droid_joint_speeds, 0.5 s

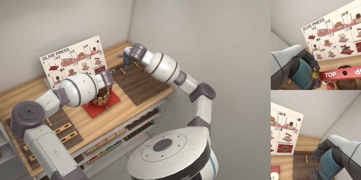R joints 61 58 -41 105 40 -93 62, 713 -429 249, -1 1 -100, 84 -54 -1, 31, tips 21 32 153, 34 84 155, 9 84 155. L joints 106 10 -106 95 61 -88 115, 689 -127 197, 0 -1 -100, -90 -44 0, 25, tips 21 -35 153, 34 -80 155, 9 -80 154. Torso joints 558. Base. Camera -51 316 1430, 39 -45 -80, -60 -79 15

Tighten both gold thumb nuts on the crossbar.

[-0.06, 0.01, 0.04, -0.32, -0.17, -0.11, 0.34, 0.74, 0.000, 0.000, 0.000, 0.000, 0.000, 0.000, 0.000, 0.000, 0.000, -0.01, -0.01, 0.00, -0.01, 0.01, 0.00, -0.01, 0.94, 0.001, -0.017, -0.004, -0.002, 0.009, -0.003, -0.001, 0.008, -0.003, 0.001, 0.000, 0.000, 0.000]
